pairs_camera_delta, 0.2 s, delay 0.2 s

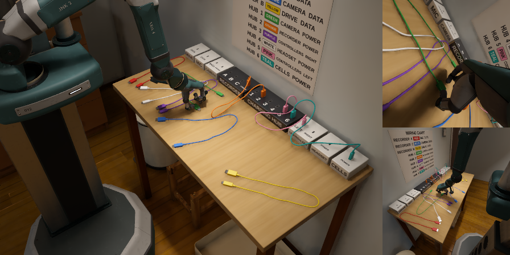R 23 -76 1381, 21 83 52, 75 -48 46, 12, tips 18 28 106, 18 66 108, 6 44 63. Base. Camera 897, -5 -73 -68

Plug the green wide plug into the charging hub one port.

position x=-13 y=-11 z=-23 rotation rx=-0.1 ry=+0.2 rz=+0.0 grip=+4 thumb thumb_x=-1 thumb_y=-3 thumb_z=+0 index index_x=-1 index_y=+3 index_z=+0 middle middle_x=+0 middle_y=-1 middle_z=+11 | base forward=+0 left=+0 turn_left=+0.0
